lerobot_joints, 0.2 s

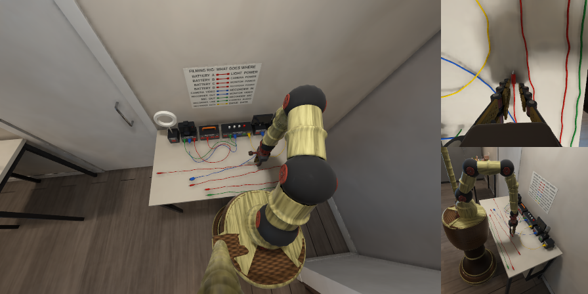R joints 18 24 52 96 -9 8 82, 429 -136 47, 0 -2 -100, -100 3 0, 21. Torso joints 378. Base. Head -6 61. Camera 42 183 1051, 48 -5 -88, -11 -99 0
{"j1.pos": 18.3, "j2.pos": 23.6, "j3.pos": 52.1, "j4.pos": 96.3, "j5.pos": -8.7, "j6.pos": 7.6, "j7.pos": 82.2, "grip.pos": 16, "t1.pos": 377.9, "forward.pos": 0.0, "left.pos": 0.0, "turn_left.pos": 0.0, "pan.pos": -6.2, "tilt.pos": 61.0}

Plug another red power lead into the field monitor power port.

{"j1.pos": 18.2, "j2.pos": 25.5, "j3.pos": 53.1, "j4.pos": 94.2, "j5.pos": -9.9, "j6.pos": 6.6, "j7.pos": 83.4, "grip.pos": 15, "t1.pos": 377.9, "forward.pos": 0.0, "left.pos": 0.0, "turn_left.pos": 0.0, "pan.pos": -6.3, "tilt.pos": 61.0}
